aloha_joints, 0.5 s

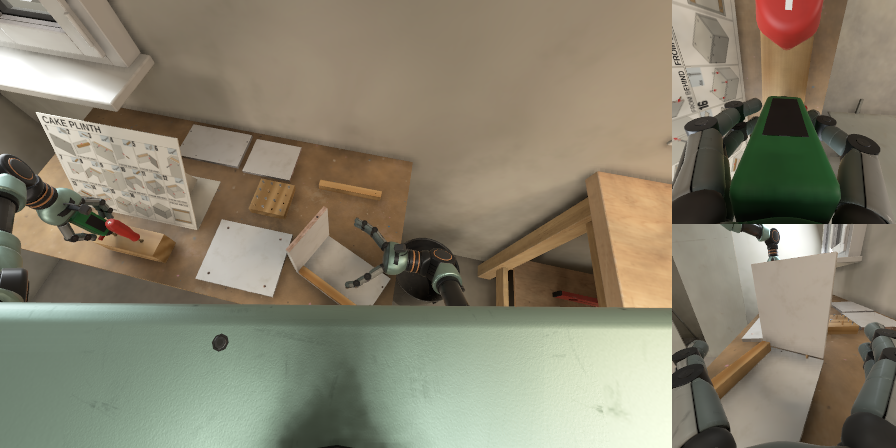R joints -2 4 56 98 -85 -36, 367 -40 112, 16 99 0, 99 -16 0, 126, tips 0 -90 136, 12 89 137, -12 89 137. L joints 19 49 48 48 -80 -43, 426 651 142, 1 -2 -100, -98 22 -2, 47, tips 0 33 146, 12 -32 146, -12 -32 147. Torso joints 851. Base. Camera 114 2 830, 42 0 -91, 1 -100 0
[0.331, 0.856, 0.845, 0.834, -1.397, -0.756, 0.38, 0.000, 0.033, 0.146, 0.012, -0.032, 0.146, -0.012, -0.032, 0.147, -0.032, 0.066, 0.981, 1.718, -1.481, -0.626, 1.00, 0.000, -0.090, 0.136, 0.012, 0.089, 0.137, -0.012, 0.089, 0.137, 0.851, 0.000, 0.000, 0.000]

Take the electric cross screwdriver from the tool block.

[0.341, 0.845, 0.823, 0.823, -1.386, -0.766, 0.38, 0.000, 0.033, 0.146, 0.012, -0.031, 0.146, -0.012, -0.032, 0.147, -0.032, 0.065, 0.981, 1.718, -1.480, -0.626, 1.00, 0.000, -0.090, 0.136, 0.012, 0.089, 0.137, -0.012, 0.089, 0.136, 0.851, 0.000, 0.000, 0.000]
